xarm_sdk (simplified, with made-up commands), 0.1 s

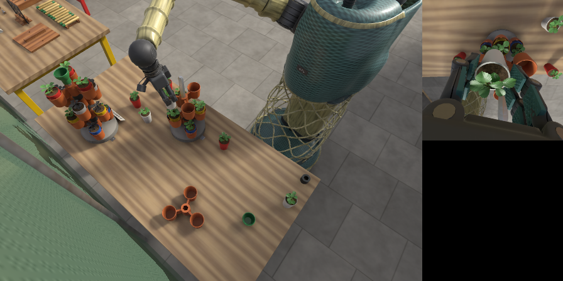R 784 -226 361, -20 4 -98, -17 -99 -1, 52. Base. Camera 1063 400 1129, -32 -39 -86, -78 63 0
arm.set_servo_cartesian([783.8, -226.2, 361.0, -179.4, 12.0, -9.7])
arm.set_gripper_position(397)
base.move(0.0, 0.0, 0.0)

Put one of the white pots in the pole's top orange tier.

arm.set_servo_cartesian([768.6, -274.6, 359.6, -179.5, 10.9, -6.2])
arm.set_gripper_position(395)
base.move(0.1, 0.0, 0.0)
